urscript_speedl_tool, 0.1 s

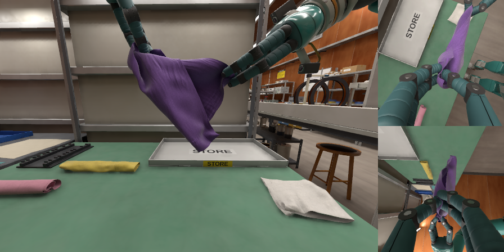R 84 -43 272, -81 58 9, -3 11 -99, 0, tips 0 -6 146, 12 1 147, -12 3 148. L -89 -94 285, 34 93 15, 31 4 -95, 0, tips 0 9 148, 12 -6 148, -12 -7 148. Base. Head 0 12. Camera 234, 0 20 98, 100 0 0

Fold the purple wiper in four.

speedl(in_tool([-0.090, -0.021, -0.076, 0.21, 0.37, -0.02]), a=5) # right
rq_move(255) # right
set_thumb([0.000, 0.000, 0.000]) # right
set_index([0.000, 0.000, 0.000]) # right
set_middle([0.000, 0.000, 0.000]) # right
speedl(in_tool([-0.016, 0.000, 0.005, -0.03, 0.15, 0.06]), a=5) # left
rq_move(255) # left
set_thumb([0.000, 0.000, 0.000]) # left
set_index([0.000, 0.000, 0.000]) # left
set_middle([0.000, 0.000, 0.000]) # left
set_base([0.000, 0.000, 0.00])
set_head([0.00, 0.00])
